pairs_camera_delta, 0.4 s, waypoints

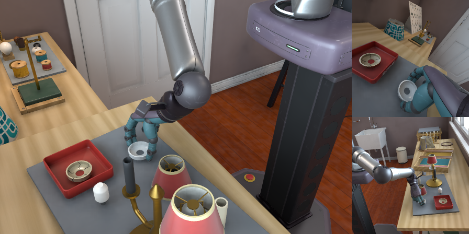R -89 76 861, -19 87 46, -65 -46 60, 56, tips 15 9 124, 24 80 125, 6 80 125, -10 40 66, -22 39 60. Base. Camera 608, 0 -80 -60

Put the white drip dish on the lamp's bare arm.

position x=+1 y=-26 z=-39 rotation rx=+0.0 ry=-1.6 rz=-1.3 grip=-17 thumb thumb_x=+0 thumb_y=+9 thumb_z=+0 index index_x=+0 index_y=-4 index_z=+0 middle middle_x=+0 middle_y=-4 middle_z=-1 ring ring_x=+0 ring_y=+0 ring_z=-5 little little_x=+1 little_y=+0 little_z=-5 | base forward=+0 left=+0 turn_left=+0.0
